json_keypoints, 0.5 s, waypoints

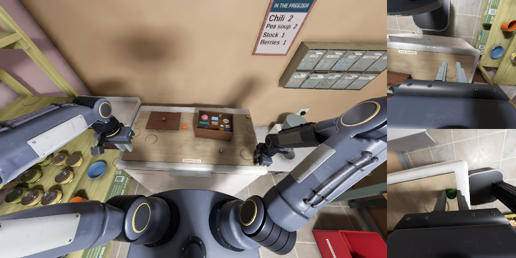R 354 -349 31, 0 0 -100, -99 11 0, 26. L 293 288 263, 0 0 -100, 1 100 0, 20. Base. Head 2 53. Camera 46 2 737, 60 2 -80, 4 -100 0
{"right": {"points": [354.1, -349.2, 150.8, 376.7, -351.8, 30.7, 331.3, -346.8, 30.8]}, "left": {"points": [293.0, 288.5, 382.5, 292.8, 308.1, 262.4, 292.6, 268.1, 262.6]}, "base": [0.0, 0.0, 0.000], "head": [0.036, 0.926]}

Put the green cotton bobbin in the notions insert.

{"right": {"points": [360.3, -339.9, 166.5, 380.4, -342.2, 46.6, 340.5, -337.9, 46.5]}, "left": {"points": [293.1, 288.4, 382.5, 292.9, 308.0, 262.4, 292.7, 267.9, 262.6]}}
